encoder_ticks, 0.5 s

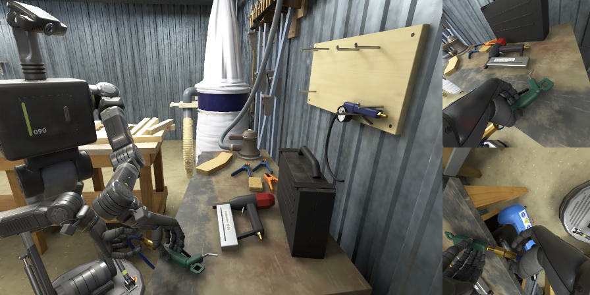R joints 24 17 -48 101 -152 58 -16, 471 47 14, 50 85 -18, 8 -25 -96, 27, tips 15 28 124, 23 69 125, 6 69 124, -10 40 66, -21 39 59. L joints 52 -11 -40 50 -16 -103 120, 596 73 27, 25 -2 -97, -9 -100 0, 18, tips 19 -37 123, 21 -72 125, 4 -69 125, -13 -65 121, -28 -66 109. Torso joints 309. Camera 1043 -242 522, -61 72 -33, 76 64 0
2321,2247,1504,3191,320,2711,1866,27,15,28,124,23,69,125,6,69,124,-10,40,66,-21,39,59,2641,1928,1598,2617,1870,873,3409,18,19,-37,123,21,-72,125,4,-69,125,-13,-65,121,-28,-66,109,309

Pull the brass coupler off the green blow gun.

2334,2222,1496,3158,310,2702,1862,30,15,24,124,24,69,125,6,70,125,-9,40,66,-20,39,59,2640,1928,1598,2618,1871,873,3411,3,24,-87,85,20,-37,111,5,-51,117,-11,-57,119,-28,-66,109,309
